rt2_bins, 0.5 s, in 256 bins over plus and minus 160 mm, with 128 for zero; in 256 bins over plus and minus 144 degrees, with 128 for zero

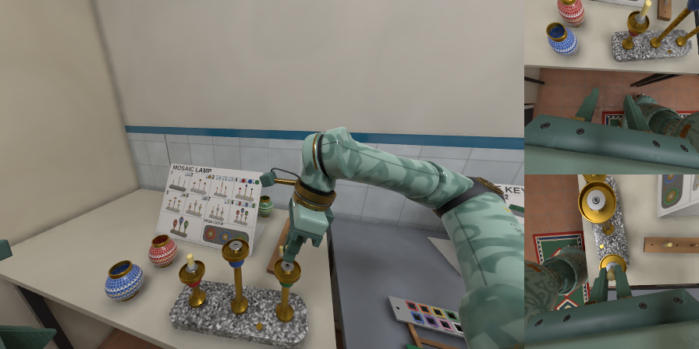R 394 -263 216, 17 18 -97, 74 -68 1, 14. L 484 98 180, 23 -45 -86, -89 -46 0, 45. Base. Head -36 20. Camera 200 -54 484, 76 -55 -34, -59 -81 0

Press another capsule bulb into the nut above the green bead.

0 128 128 120 128 128 128 255 128 128 128 128 128 128 151 128 128 128 128 128
